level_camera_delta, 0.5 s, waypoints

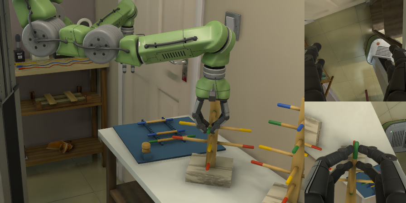R 175 476 1091, 1 100 4, -99 0 13, 5, tips 19 -8 146, 18 12 146, -18 7 146, -18 -13 146. L -101 524 1868, 0 100 0, 14 0 -99, 126, tips 18 74 147, 18 -74 147, -18 -74 147, -18 74 147. Base. Camera 712, 1 35 94, 100 -3 0

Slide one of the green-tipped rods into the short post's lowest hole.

R518500575499500500495t500513494i500483492m500484492r500515493 L500500501500500500500 B500500500
